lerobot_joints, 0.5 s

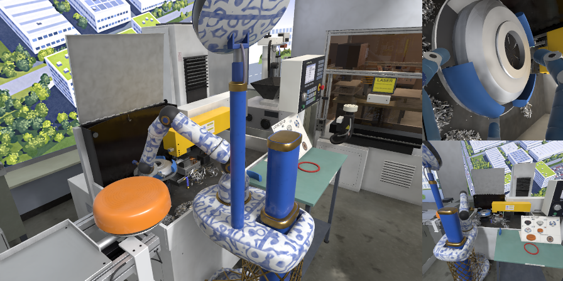R joints -23 49 -4 105 84 -46 29, 636 9 217, 60 -58 -55, -40 -82 41, 127, tips 0 -71 146, 59 34 147, -63 40 147. Torso joints 558. Base. Camera -496 816 947, 59 -71 -38, -78 -63 -4
{"j1.pos": -22.7, "j2.pos": 49.1, "j3.pos": -3.7, "j4.pos": 105.0, "j5.pos": 84.4, "j6.pos": -46.3, "j7.pos": 29.3, "grip.pos": 89, "thumb_x.pos": 0.0, "thumb_y.pos": -71.0, "thumb_z.pos": 146.4, "index_x.pos": 59.2, "index_y.pos": 34.2, "index_z.pos": 146.5, "middle_x.pos": -62.8, "middle_y.pos": 40.3, "middle_z.pos": 147.1, "t1.pos": 558.5, "forward.pos": 0.0, "left.pos": 0.0, "turn_left.pos": 0.0}

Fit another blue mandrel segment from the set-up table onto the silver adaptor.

{"j1.pos": -22.7, "j2.pos": 48.4, "j3.pos": -3.7, "j4.pos": 105.2, "j5.pos": 85.3, "j6.pos": -46.5, "j7.pos": 27.6, "grip.pos": 93, "thumb_x.pos": 0.0, "thumb_y.pos": -77.1, "thumb_z.pos": 148.0, "index_x.pos": 64.8, "index_y.pos": 37.6, "index_z.pos": 148.5, "middle_x.pos": -67.0, "middle_y.pos": 39.2, "middle_z.pos": 148.3, "t1.pos": 558.4, "forward.pos": 0.1, "left.pos": 0.0, "turn_left.pos": 0.0}
